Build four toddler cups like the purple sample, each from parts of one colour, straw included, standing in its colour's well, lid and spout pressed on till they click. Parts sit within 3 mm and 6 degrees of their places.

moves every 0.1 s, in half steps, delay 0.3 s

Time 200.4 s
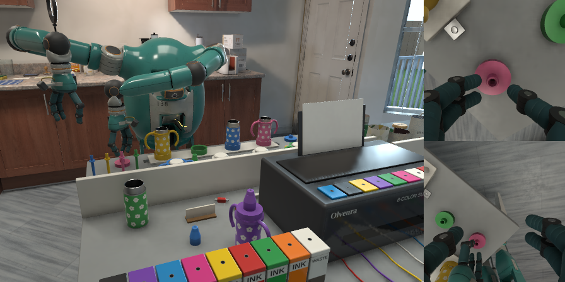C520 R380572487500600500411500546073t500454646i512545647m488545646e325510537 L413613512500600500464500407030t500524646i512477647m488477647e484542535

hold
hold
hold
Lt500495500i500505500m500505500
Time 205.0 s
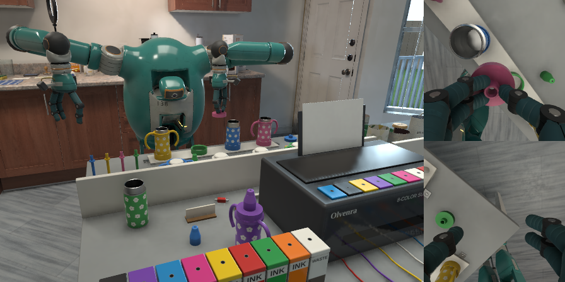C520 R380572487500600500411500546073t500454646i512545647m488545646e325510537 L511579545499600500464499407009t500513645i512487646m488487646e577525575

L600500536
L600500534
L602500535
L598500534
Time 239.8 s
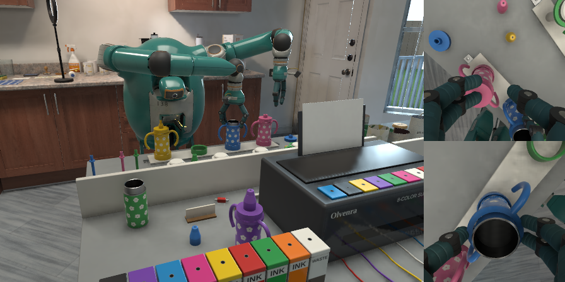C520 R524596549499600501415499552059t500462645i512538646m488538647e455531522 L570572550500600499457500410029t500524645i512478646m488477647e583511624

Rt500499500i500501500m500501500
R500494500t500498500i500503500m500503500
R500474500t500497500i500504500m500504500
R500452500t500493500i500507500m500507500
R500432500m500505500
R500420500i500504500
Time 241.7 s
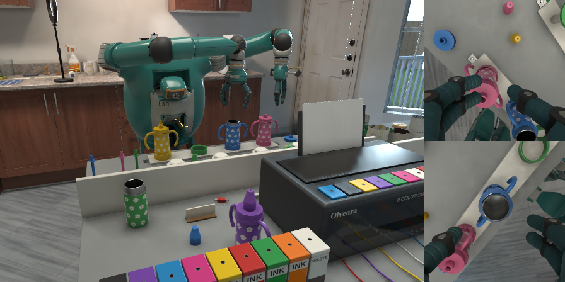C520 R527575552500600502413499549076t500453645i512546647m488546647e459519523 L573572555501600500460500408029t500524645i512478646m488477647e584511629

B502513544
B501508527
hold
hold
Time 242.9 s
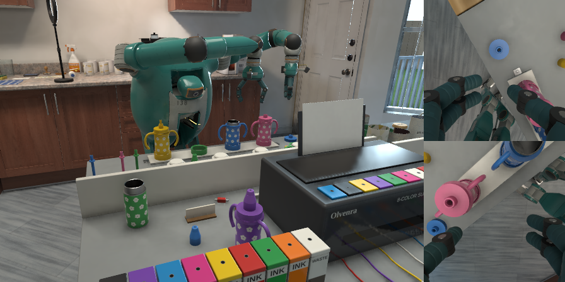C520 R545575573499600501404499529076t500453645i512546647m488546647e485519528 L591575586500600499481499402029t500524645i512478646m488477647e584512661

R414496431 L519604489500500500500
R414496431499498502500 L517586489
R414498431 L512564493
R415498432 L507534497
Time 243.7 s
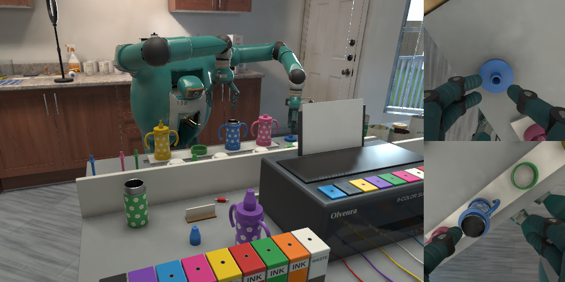C520 R509574544500600501404500527076t500453645i512546647m488546647e453519495 L598610582500600500481500402029t500524645i512478646m488477647e590527653

R415496432
R415496432499498502500 L500500500
R417498430
R417498430
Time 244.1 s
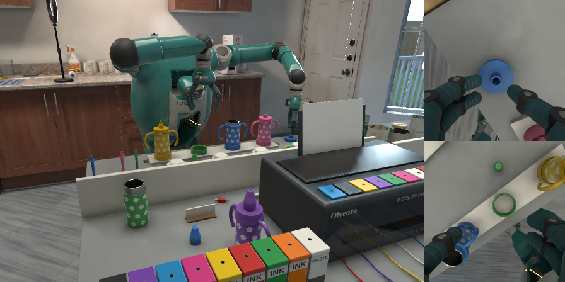C520 R491573529500600501403500526076t500453645i512546647m488546647e429520487 L598610582500600500481500402029t500524645i512478646m488477647e590527653

R419498434500498500500
R432498448
R450498460
R474498478499500502500
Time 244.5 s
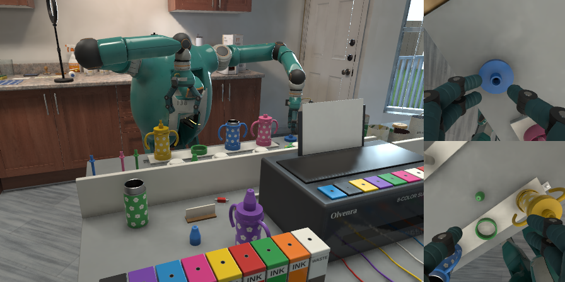C520 R472572514500600501403500525076t500453645i512546647m488546647e403520486 L598610582500600500481500402029t500524645i512478646m488477647e590527653

hold
R501500498
hold
R500500500 L498502499
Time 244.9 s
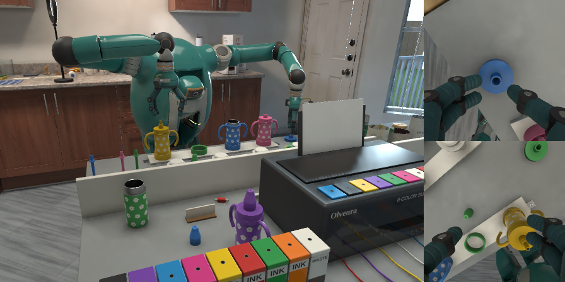C520 R461572506500600501403500524076t500453645i512546647m488546647e388519490 L598610582500600500481500402029t500524645i512478646m488477647e590527653

L495518497
L493536493
L494546494
L498542496
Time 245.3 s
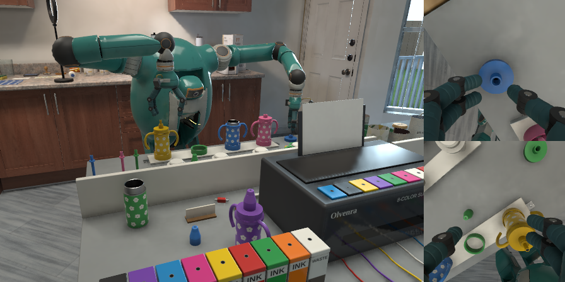C520 R460572505500600500403500524076t500453645i512546647m488546647e388519489 L598610582500600500481500402029t500524645i512478646m488477647e590527653

L500524500
L499508502
hold
hold
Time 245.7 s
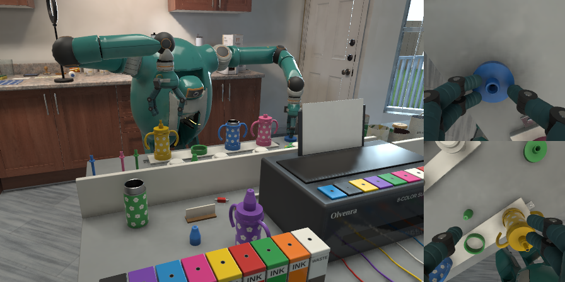C520 R460572505500600500403500524076t500453645i512546647m488546647e388519489 L596619581500600500481500402029t500524645i512478646m488477647e591532650

Lt500496500i500503500m500504500
Lt500495500i500504500m500505500
Lt500495500
Lt500495500i500504500m500505500
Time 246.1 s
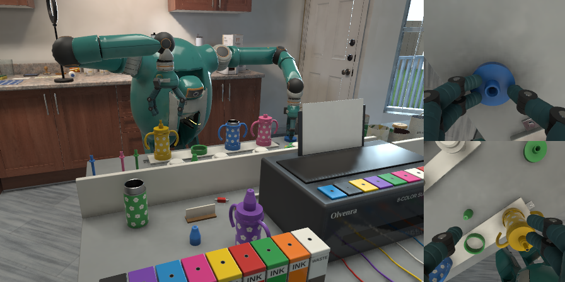C520 R460572505500600500403500524076t500453645i512546647m488546647e388519489 L596620581500600500481500402029t500524645i512478646m488478646e591533650

Lt500495500i500504500m500505500
Lt500495500i500504500m500505500
Lt500495500i500504500m500505500
Lt500495500i500504500m500501500
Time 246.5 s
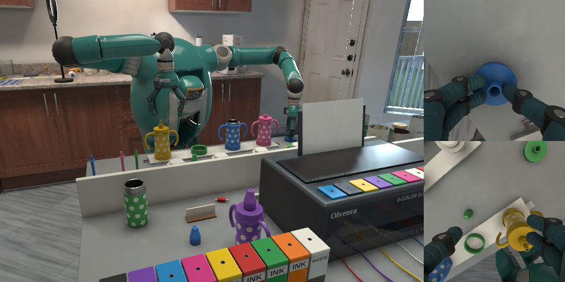C520 R460572505500600500403500524076t500453645i512546647m488546647e388519489 L596620581500600500481500402018t500518645i512482646m488483646e591533650

Lt500499500i500499500
Lt500493497i500505498m500506498
Lt500488494i500510496m500511496
Lt500483492i500514495m500514494
hold
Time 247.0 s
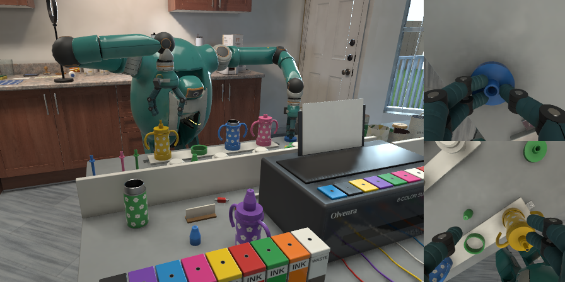C520 R460572505500600500403500524076t500453645i512546647m488546647e388519489 L596620581500600500481500402012t500514646i512484647m488485647e591533650

Li500513495
hold
hold
L500472500
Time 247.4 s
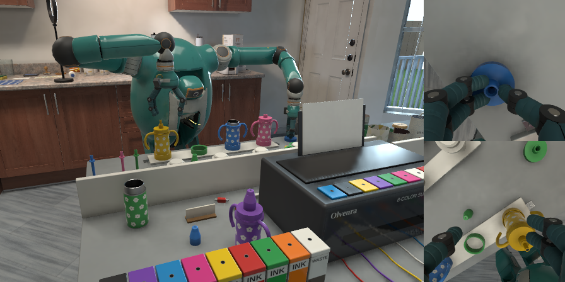C520 R460572505500600500403500524076t500453645i512546647m488546647e388519489 L596620581500600500481500402009t500512645i512486646m488488646e591533650

L500442500
L500416500
L500404500
L498396499
L492396497e491454511
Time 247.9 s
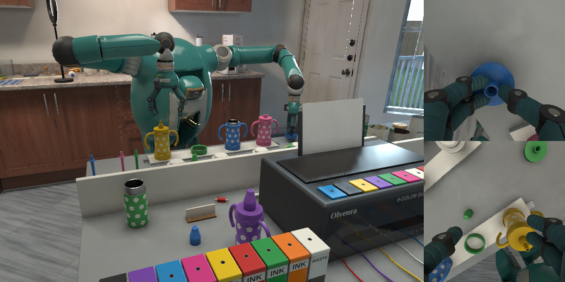C520 R461572505500600500403500524076t500453645i512546647m488546647e388519489 L596614581500600500481500402008t500512645i512486646m488488646e591530652

L472404488
L451418480
L432444469
L416466461
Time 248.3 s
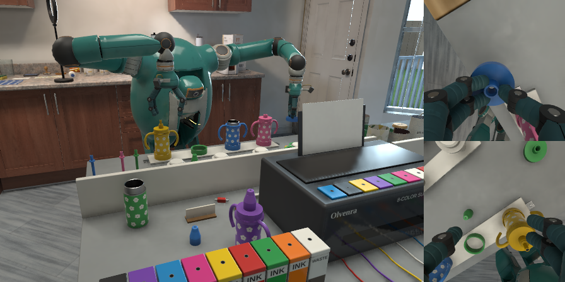C520 R460572505500600500403500524076t500453645i512546647m488546647e388519489 L596592581500600500481500402008t500512645i512486646m488488646e589520655

L408482458
L405490459
L403496458
L403496458497500501500e508518416
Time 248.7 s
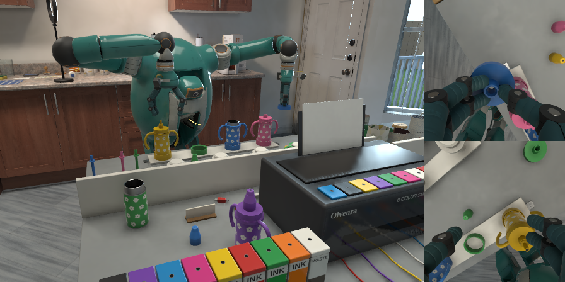C520 R460572505500600500403500524076t500453645i512546647m488546647e388519489 L581578575500600500481500402008t500512645i512486646m488488646e590519649

L403496458e504514411
L403494458e497514400
L403496458e489514394
L403494458
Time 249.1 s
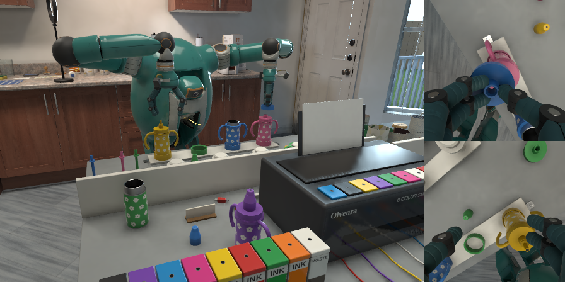C520 R460572505500600500403500524076t500453645i512546647m488546647e388519489 L560577566501600499481499402008t500512645i512486646m488488646e593524633

L405494459
L411500460500500500500
L436516470
R500500500 L463530483
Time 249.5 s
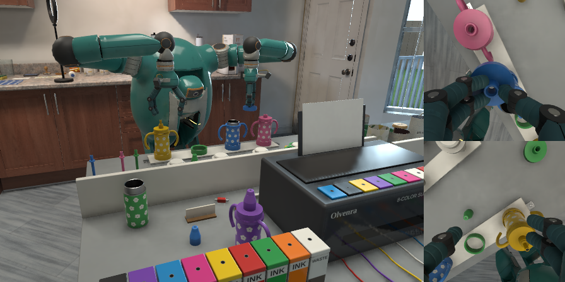C520 R461571505500600500403500524076t500453645i512546647m488546647e388519490 L539575556501600499481499402008t500512645i512486646m488488646e590526610

L484524495
hold
hold
hold
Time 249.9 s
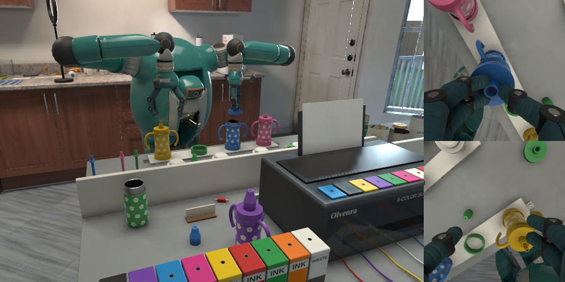C520 R460572505500600500403500524076t500453645i512546647m488546647e388519489 L525578550501600499481499402008t500512645i512486646m488488646e584529594

L498514499
L498526499
L497530501
L498530499
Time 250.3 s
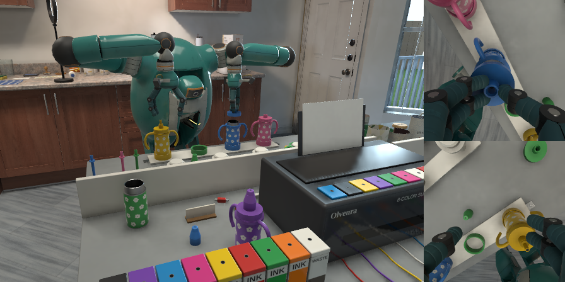C520 R460572505500600500403500524076t500453645i512546647m488546647e388519489 L524580550501600499481499402008t500512645i512486646m488488646e584530593

L500528500
L500526500
L499524502
L500520500
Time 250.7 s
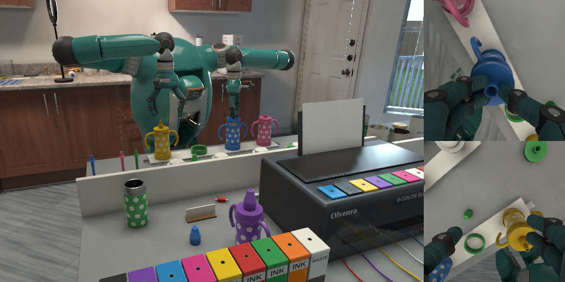C520 R460572505500600500403500524076t500453645i512546647m488546647e388519489 L524586550501600499481499402008t500512645i512486646m488488646e584534593

L501524498i500514495m500511497
L503530499500500500500
L503530499i500512496m500512496
hold
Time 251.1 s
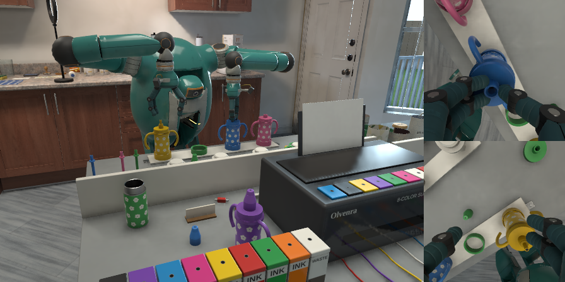C520 R460572505500600500403500524076t500453645i512546647m488546647e388519490 L523590550501600498481499402008t500512645i512486646m488488645e584536593

L503520499
L503510499
L503498499
L503490499
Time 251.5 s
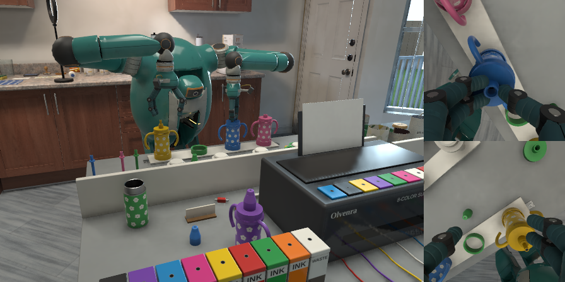C520 R460572506500600501403500524076t500453645i512546647m488546647e388519490 L523590550501600498481498402008t500512645i512486645m488488645e584536594

L500490500
hold
hold
hold
